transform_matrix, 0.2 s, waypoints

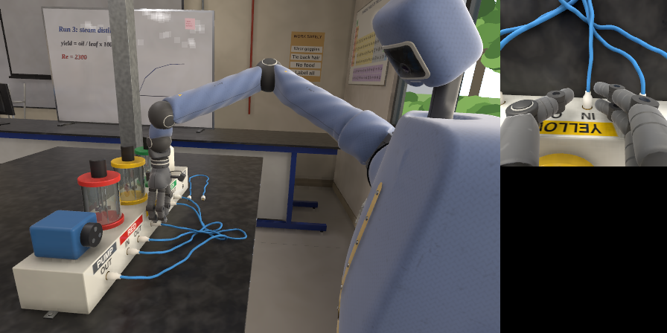R 803 -188 979, 1 0 -100, -26 96 0, 33, tips 0 -27 177, 15 26 178, -15 30 178. Base. Camera 193 603 1446, 32 -90 -28, -94 -35 4
matrix: -0.964 -0.264 0.007 0.803 -0.264 0.964 0.001 -0.188 -0.007 -0.001 -1.000 0.979; gripper: 0.033; thumb: 0.000 -0.027 0.177; index: 0.015 0.026 0.178; middle: -0.015 0.030 0.178
base: 0.000 0.000 0.000

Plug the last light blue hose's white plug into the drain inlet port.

matrix: -0.758 -0.652 0.005 0.796 -0.652 0.758 0.000 -0.288 -0.004 -0.003 -1.000 1.017; gripper: 0.030; thumb: 0.000 -0.028 0.177; middle: -0.015 0.026 0.178
